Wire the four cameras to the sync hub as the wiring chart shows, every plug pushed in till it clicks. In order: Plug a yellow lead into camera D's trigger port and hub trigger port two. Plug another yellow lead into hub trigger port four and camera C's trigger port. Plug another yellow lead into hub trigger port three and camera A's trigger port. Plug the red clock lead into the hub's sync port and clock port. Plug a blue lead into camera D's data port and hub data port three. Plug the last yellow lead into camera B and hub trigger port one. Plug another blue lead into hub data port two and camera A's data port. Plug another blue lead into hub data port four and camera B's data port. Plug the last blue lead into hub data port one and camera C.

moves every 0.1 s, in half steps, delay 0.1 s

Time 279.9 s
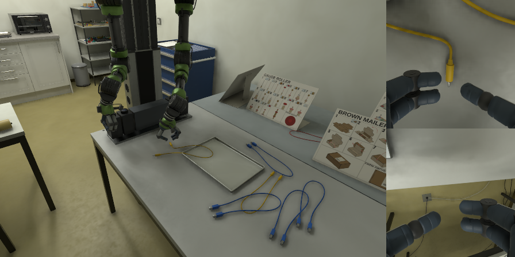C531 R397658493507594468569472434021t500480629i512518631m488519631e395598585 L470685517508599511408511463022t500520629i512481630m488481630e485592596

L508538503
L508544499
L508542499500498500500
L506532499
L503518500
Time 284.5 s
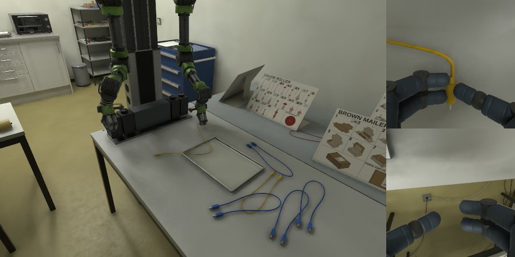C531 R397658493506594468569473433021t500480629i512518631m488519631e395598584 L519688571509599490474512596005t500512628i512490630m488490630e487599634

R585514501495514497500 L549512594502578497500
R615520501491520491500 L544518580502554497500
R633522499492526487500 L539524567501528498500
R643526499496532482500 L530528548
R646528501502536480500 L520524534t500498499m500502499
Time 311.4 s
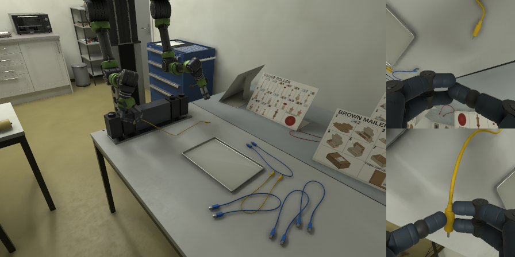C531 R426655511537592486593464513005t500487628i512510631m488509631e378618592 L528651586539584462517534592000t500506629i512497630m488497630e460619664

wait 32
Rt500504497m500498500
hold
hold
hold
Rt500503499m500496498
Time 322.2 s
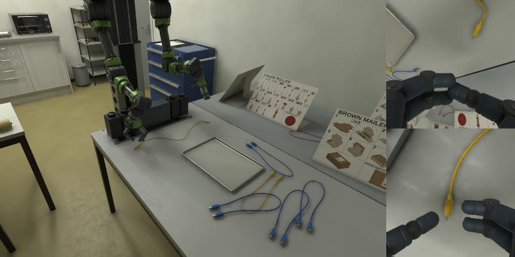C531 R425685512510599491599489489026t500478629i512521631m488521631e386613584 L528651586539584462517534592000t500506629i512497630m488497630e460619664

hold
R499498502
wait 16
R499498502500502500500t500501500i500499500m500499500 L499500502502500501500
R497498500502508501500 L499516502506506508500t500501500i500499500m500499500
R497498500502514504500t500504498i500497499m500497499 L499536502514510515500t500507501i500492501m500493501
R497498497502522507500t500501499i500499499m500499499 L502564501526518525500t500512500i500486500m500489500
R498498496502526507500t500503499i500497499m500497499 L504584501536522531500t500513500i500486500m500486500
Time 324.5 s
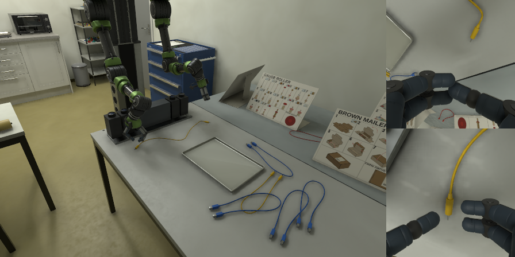C531 R424685512509599492598490485023t500479629i512520631m488520631e387612583 L527654586535587464518532593000t500507629i512495630m488495630e461618663

R501498496497524503500t500499501i500500501m500500501 L506594500545524536500t500509500
R500498497496520499500i500500501m500500501 L504594498548520536500
R500498500494512498500t500499501 L500584500536514526500
L499576504521508515500
R497498503 L496564507
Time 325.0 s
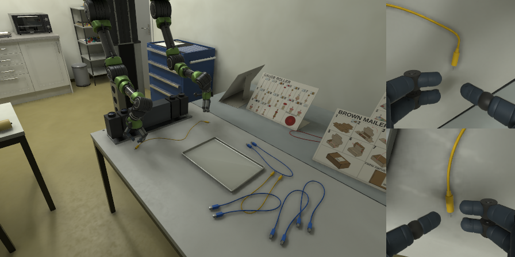C531 R424685511506599489595491469021t500480629i512519631m488519631e388611581 L528674586508599490528508596021t500520629i512481630m488481630e472608648

R497496503500500500500 L499550504
L497532503
hold
hold
hold
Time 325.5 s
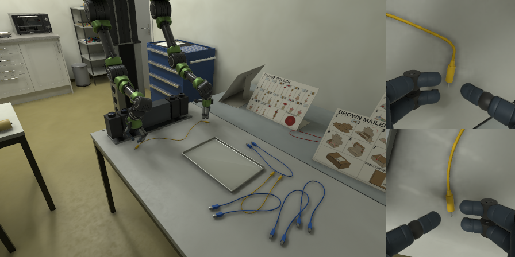C531 R424685511506599488595491469021t500480629i512519631m488519631e388611581 L527685587505600493529505596022t500520629i512481630m488481630e475605644

hold
hold
hold
R500498503 L500496503
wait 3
R499512502503500503500 L497512500500506500500
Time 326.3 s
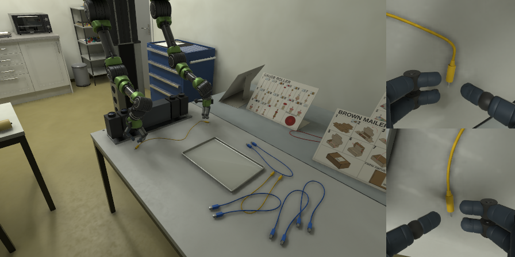C531 R424685511506599488595491469021t500480629i512519631m488519631e388611581 L528685587505600493529505596022t500520629i512481630m488481630e474605644

R498528499505500504500 L496528499500510500500
R500540497506500505500 L496542499500512500500
R500544497 L497546500500510500500
R500538500 L499540502
R500530503 L499528502
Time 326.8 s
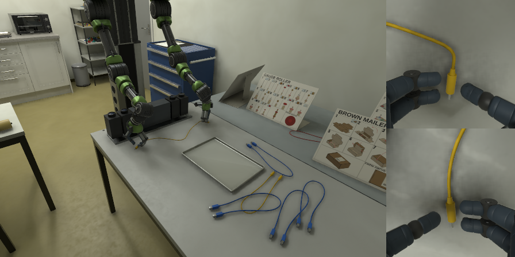C531 R424692510503600492595495468021t500480629i512519631m488519631e391607577 L527692586504600493535505593022t500520629i512481630m488481630e475603642

R500516503 L499514504
L499504504498500499500
R500502503500500500500 L497502503
Rt500499501
Lt500501501
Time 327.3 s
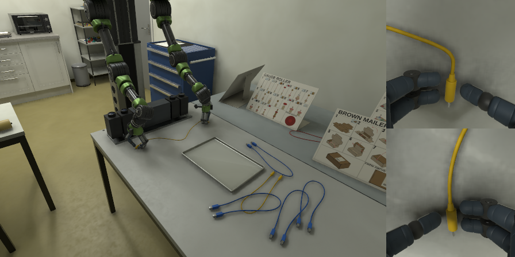C531 R424695510503600492595495468021t500481629i512519631m488519631e393606575 L527695586505600493536505593021t500519629i512481630m488481630e476602640

Rt500503501i500496500m500496500 Lt500497501i500504500m500504500
Rt500504501i500495500m500495500 L499502502t500496501i500505500m500505500
R499504502t500504501i500495500m500495500 L499504502i500505500
Rt500504501i500495500m500495500 Lt500496501i500505500m500505500
R500506500t500504501i500495500m500495500 L499506502t500496501i500505500m500505500
Rt500504501i500495500m500495500 Li500505500m500505500
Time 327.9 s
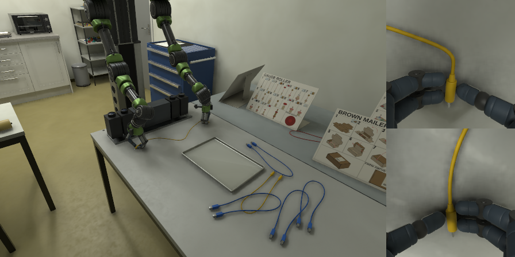C531 R424695510503600492595495468012t500485628i512514631m488514631e393605574 L527695586505600493536505593012t500515628i512486631m488486630e477601640

Rt500499501i500499499m500499499 L499506502t500501501i500501500m500501500
R500506503t500501499i500498498m500498498 Lt500499500i500502499m500501499
Rt500503498i500496497m500496497 Lt500497498i500503497m500503497
Rt500505497i500495497m500495497 Lt500495497i500504497m500504497
Rt500504498 Lt500496498
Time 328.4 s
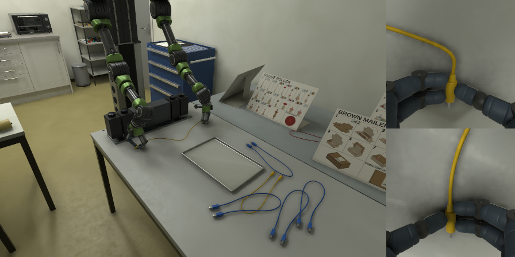C531 R425695510503600492595495468006t500488627i512511630m488511630e394605574 L527695586505600493536505593007t500512628i512489630m488488630e477601639

Rt500504499 Lt500496499
Ri500496499 Li500504499m500504499
R497498503 L497498503
R493484505500502503500 L499484504
R495462503 L497464503
R500434497498496496500 L497432500
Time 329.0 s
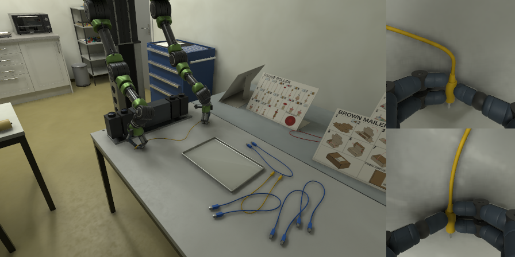C531 R424695510502600492595495468005t500488627i512511630m488511630e393605574 L527695586505600493536505593006t500512628i512489630m488489630e476602640

R505410491497486482500t500502499i500497498m500497499 L491404498493502502500
R500390484496470468500t500503499i500496498 L485378493482506503500
R493370481494456458500t500504498m500496498 L478362489472512502500
R482356484490446457500t500505498i500495498 L472350487462518502500
R474346494485440459500 L466346487459524499500
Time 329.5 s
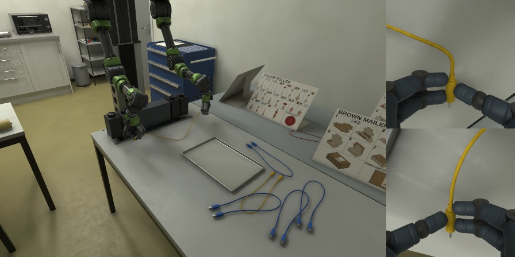C531 R425676508519598491596480482005t500488628i512511630m488511630e385613582 L526674584504599484539514591006t500512628i512489630m488489630e470610650

R468342504480438467500m500495498 L459344489454528495500
R463342513475436476500i500495497 L453346494453530494500
R458344522469436487500 L446350499452532491500t500495498i500505498m500505498
R450348531466436497500 L438354505455534491500
R440356546462440510500 L426364513458536490500
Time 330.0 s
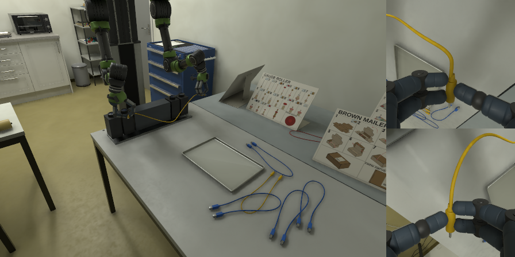C531 R419641508544589492586460530005t500489628i512510631m488510630e375618590 L516640581500587452557540572006t500512628i512489630m488489630e463618663

R427374561462444526500 L411384524461540493500
R410404581466452542500 L394416538470544495500
R400434596473462559500 L385450551479546497500
R391464606484474574500 L380484563489546501500
R389488611495486585500 L384512571498544506500
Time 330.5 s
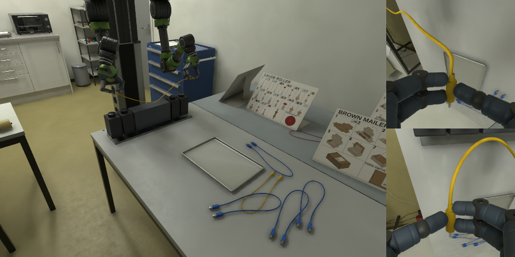C531 R401616522529594484571490570005t500489628i512510630m488510630e370622599 L496617586487573432576551540006t500512628i512489631m488489630e455622674

R394508615507492590500 L390536579505540512500
R401524615514496585500 L399554590513532516500
R417540613517498570500 L411570600518522518500
R435558607515498550500 L422582607524512518500
R464582601510498522500 L430594606531502516500
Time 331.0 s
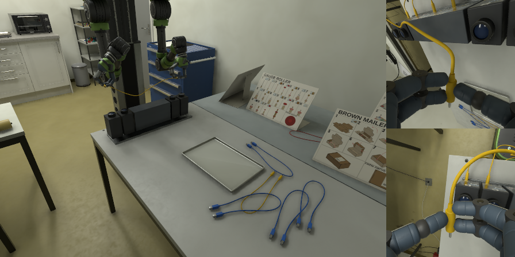C531 R378618546471595488559528576005t500489628i512510630m488510630e362625618 L472625604464573442580556521006t500512628i512489631m488489630e443625694

R497602592507498495500 L438600600535496511500
R533614581505500473500 L453598586537490503500
R563616575505502460500 L467592569534488495500
R582612570506502456500 L480584554532488488500
R595606571511504457500 L489578543529488485500
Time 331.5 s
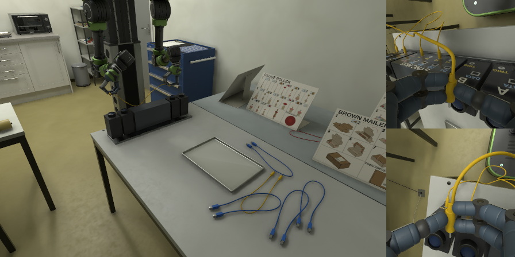C531 R379640566473596492559523578005t500489628i512510630m488510630e342622635 L459646625461583460575554537006t500512628i512489631m488489630e434622713

R599598575515504458500 L496572536528488482500i500506497
R601592582517506462500 L498570530525488480500
R600588589516508463500 L503572524522488477500
R595586592513512466500 L507574519521488476500
R585586588510518469500 L514578512516488475500
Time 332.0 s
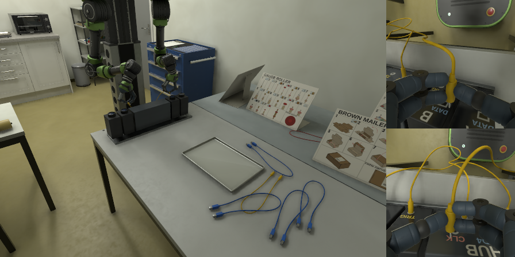C531 R401662583502600501565498576005t500489628i512510630m488510630e334620633 L459663634476594475577534554005t500512628i512489631m488489630e436620720

R569584573510520477500 L517580504514490478500
R553582540507514485500 L519582493510494485500
R538576508 L520576483507498492500
R529562485504502495500 L521562476
R520542480503502497500 L518542479
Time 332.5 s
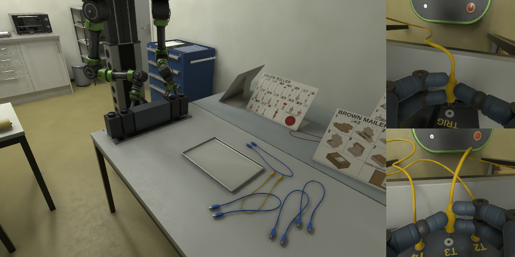C531 R415681596517598505571484568005t500489628i512510630m488510630e335621627 L463681634491598484577517561005t500512628i512489631m488489630e439621717

R513522485 L512520486
L504508495498498499500
hold
R499498502
hold
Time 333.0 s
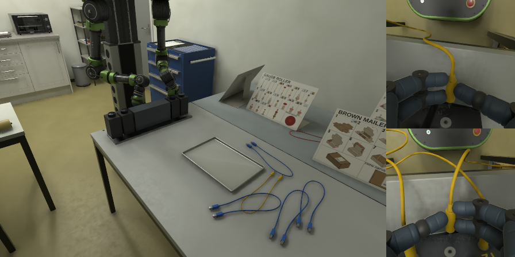C531 R418687593518598506572483567005t500489628i512510630m488510630e339622627 L465687631491598484577517562005t500512628i512489631m488489630e439622713

hold
hold
hold
hold
R503498497498498499500 L502496494499502502500
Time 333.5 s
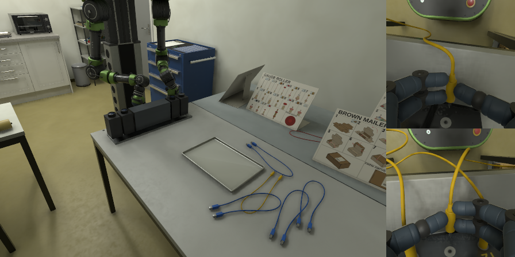C531 R418686593518598506572483568005t500489628i512510630m488510630e338622627 L465687631492598484577517562005t500512628i512489631m488489630e439622713

R505496491 L506494490497504500500
R506494487497496500500 L509492487
R507494485497496500500 L508492488498504499500
R508494488 L508494488
R508496488 L508496488
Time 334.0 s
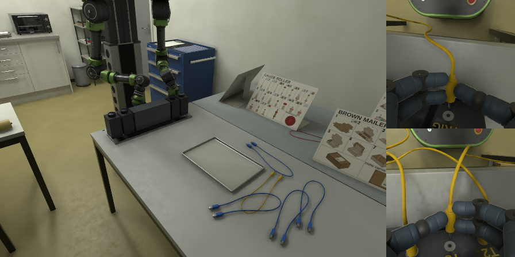C531 R419686591518598505570483569005t500489628i512510630m488510630e339622627 L467686629491598483578518560005t500512628i512489631m488489630e439623712

R506498490 L509498489
R508500491 L508498491
R507500492 L507500492
R507500492 L507500492
R505498494 L505500494
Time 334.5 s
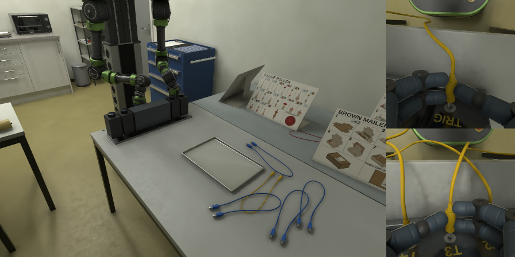C531 R421686589518598505570483570005t500489628i512510630m488510630e342623627 L468685626491598483578518560005t500512628i512489631m488489631e440623709

R505498494 L505498494
hold
hold
hold
hold
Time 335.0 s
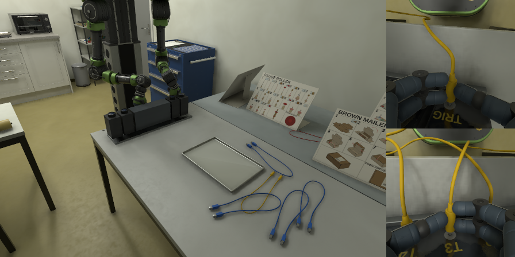C531 R421685588518598505570484570005t500489628i512510630m488510631e343623627 L469685626491598483578517560005t500512628i512489631m488490630e440623708

R504500495t500507497i500494497m500494497
R507500492t500510494i500491495m500491495 L500500497
R509498489
R509498489t500510494i500490495
R510498488
R510500488
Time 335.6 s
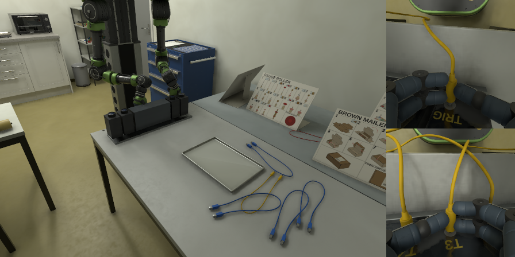C531 R422685587518598505570484570003t500490627i512510631m488510630e344623627 L469685626491598483578517560005t500512628i512489631m488490630e440623708

hold
hold
hold
hold
R504498498 L504500495t500493497i500507496m500505497
R503498500t500505497i500494496m500495497 L506500490t500490494i500509494m500508495
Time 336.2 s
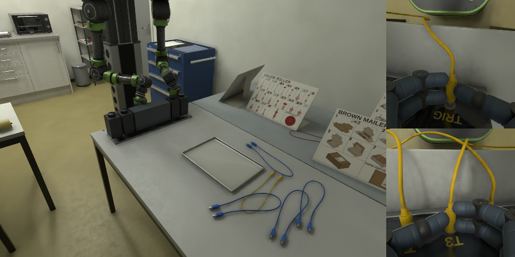C531 R423685586518598505570484570003t500490627i512510631m488510630e345623626 L469685626491598483578517560005t500512628i512489631m488490630e440623708

R502500501500500500500t500498500i500501498m500502499 L508500488
Rt500492502i500506500m500507500 L509498487t500490494i500510494m500509495
Rt500492502i500507500m500508500 L509498487
Rt500492502i500507500 L510498485m500508496
Rt500497501i500503500m500503500
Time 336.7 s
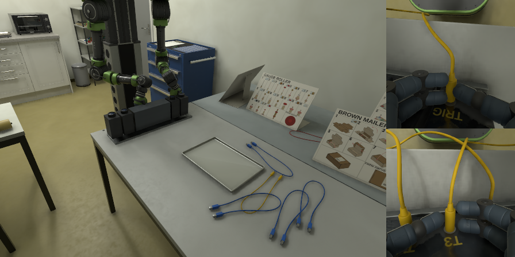C531 R423685586518598505570484570016t500483629i512516630m488516630e345623626 L470685624491598483578517560004t500511628i512489630m488490630e440624706

hold
Rt500501500
Rm500499500
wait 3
R500500497
R501502496
hold
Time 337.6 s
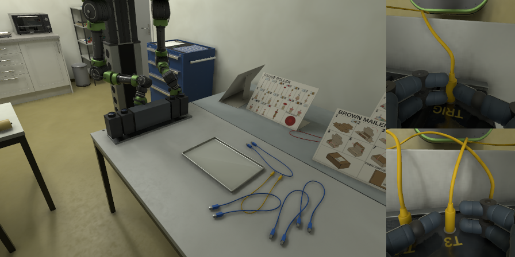C531 R423685586518598505570484570019t500481630i512518630m488517630e345623626 L471685624491598483578517560004t500511628i512489630m488490630e440624706

hold
hold
R495482506 L501500496t500493496i500508496m500506497
R488462514 L498500499t500498499i500503499m500502499
R477436527 L497500500t500501500i500499500m500499500
R471420533500498500500t500498500i500501500m500502500 L499496502t500502500i500498500m500498500
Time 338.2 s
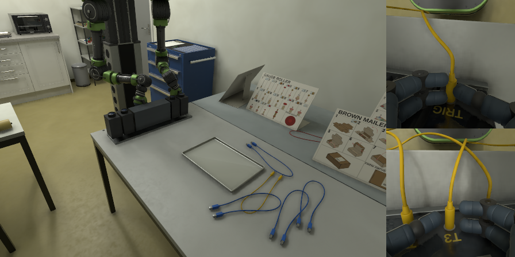C531 R422683587518598505570484570019t500482629i512518630m488517630e344623627 L470685624491598483578517560005t500512628i512489631m488490630e440624706

R490400505497490497500 L496480505t500503500i500497500m500496500
R521388466494480498500 L494462510t500504500i500496500m500496500
R551384425493470499500 L482440527t500503500m500496500
R567390407492464503500 L478424541500502500500t500503500i500495499m500495500
R573396396492462506500 L501404548500504500500t500503501i500496500
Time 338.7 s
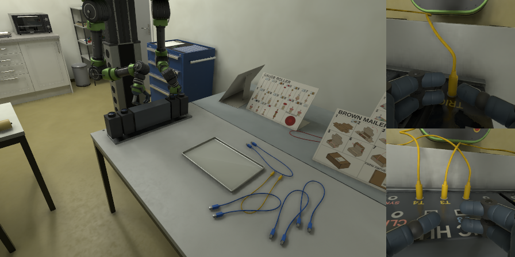C531 R423661584519598504562485577022t500480630i512519630m488519630e346624626 L469680625491598483578517560014t500516628i512485631m488486630e440623708

R591388381489462504500 L538390545498508499500t500503501
R582402386494462510500 L576384534498512499500
R577400392495464509500 L594384528501516496500
R573398397497464510500 L604384526501518493500
R572396398498466509500 L608384524502518489500
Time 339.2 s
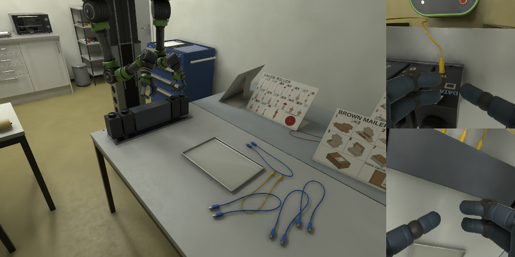C531 R440639561512599504538491592022t500480629i512519630m488519630e374623613 L478656634491598482582518554021t500519629i512481631m488482630e436623711

R572396398498466509500 L610384523502520486500
R574398395498464509500 L611386521503520484500
R574400395496464507500 L614390521502520483500
R573398396493462505500 L615392522503520481500
R570400400493462502500 L620400523504516483500
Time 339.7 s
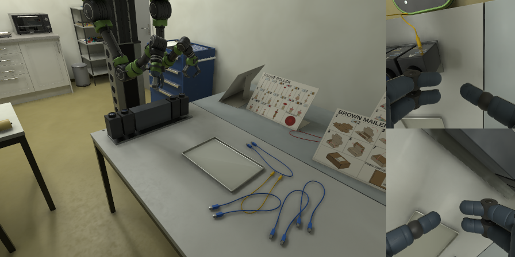C531 R456617537503600506512494599022t500480629i512519630m488519630e400611592 L502631639497599483591509541021t500520629i512481631m488482630e442625695

R566402404493462502500 L627410524506512487500
R560412412494466500500 L635426524507508492500
R554422422494470500500 L644440523507504498500
R543438437494476500500 L649456522506502505500
R536450452496480499500 L655468522507502511500
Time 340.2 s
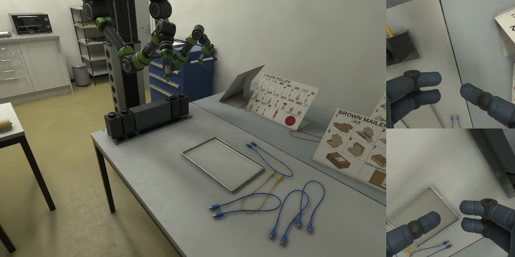C531 R471596516499600502485498599022t500480629i512519630m488519630e415592576 L531613644503599487595501533021t500520629i512481631m488482630e464621678

R521468473 L656476523507502516500
R508484488 L656480523506504518500
L655480522504506511500
R497500500498500499500 L655482522503510503500
L653482521503512497500
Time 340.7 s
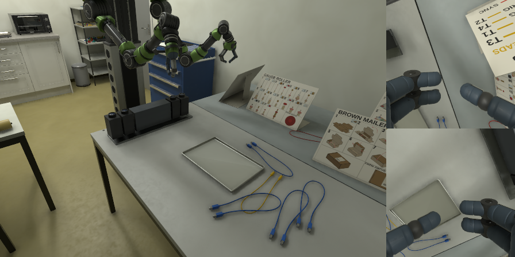C531 R476590510499600500476499597022t500480629i512519630m488519630e419585571 L566608649491599492595511530021t500520629i512481631m488482630e494607672

L652482519501512496500
L650482518500512494500
L643484517500512494500
L629484516500512494500
R494498500 L612486514501510496500
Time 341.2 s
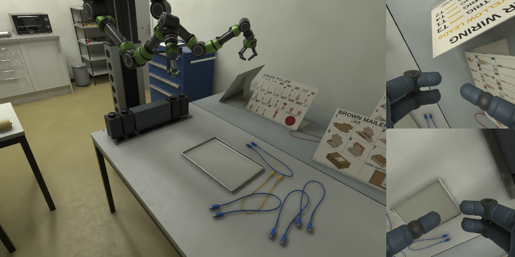C531 R476590510500600500476500597022t500480629i512519630m488519630e418585572 L600604653491599494597510521021t500520629i512481631m488482630e515589673

L592488510501508496500
L572492509500506494500
L541494504
L518498500
L501498498500500497500
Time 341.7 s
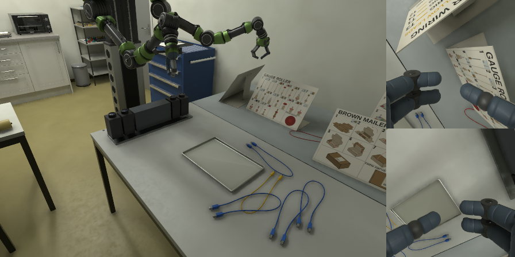C531 R476590510500600500476500597022t500480629i512519630m488519630e418585572 L620602656492600495598509515021t500520629i512481631m488482630e527571674

hold
hold
hold
L496498499
R496496502 L493498499
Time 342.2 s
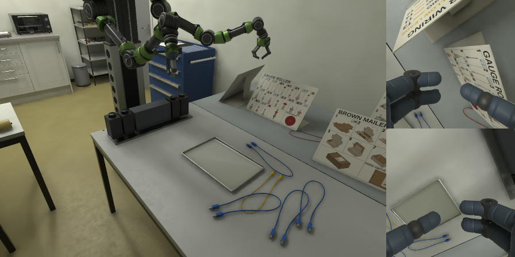C531 R476590510500600500476500597022t500480629i512519630m488519630e418585572 L621602656493600495599508515021t500520629i512481631m488482630e527571674

R493496502 L493496499
hold
hold
R497500500
hold
hold
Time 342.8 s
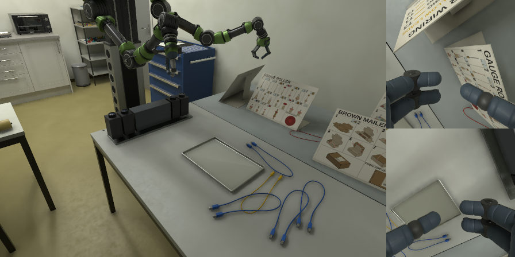C531 R475590510500600500476500597022t500480629i512519630m488519630e418586572 L621602656493600495599508515021t500520629i512481631m488482630e526571674

B504500498
B511501495
B519501491
B526501488
B533502485
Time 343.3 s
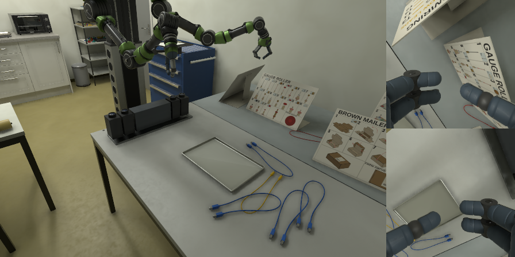C531 R476589506500600500478500597022t500480629i512519630m488519630e420585568 L623601651493600495599507514021t500520629i512481631m488482630e529571669

B539502482
B543502479
B547502477
B549502476
B550502476
